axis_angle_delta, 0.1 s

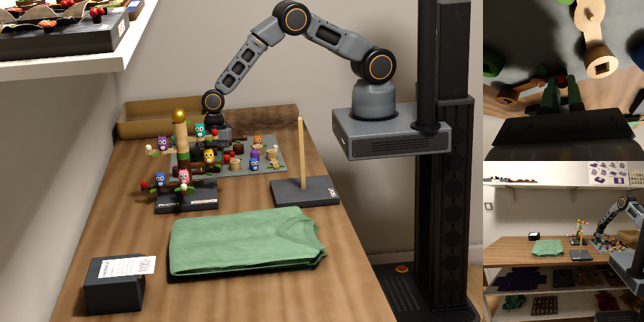R 576 154 859, 5 21 -98, -98 21 0, 16. Base. Camera 525 2159 1594, -1 -94 -34, -100 4 -8

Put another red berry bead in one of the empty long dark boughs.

position: 0.0 -0.1 -0.9; gripper: 0.9
base: 0.0 0.0 0.0
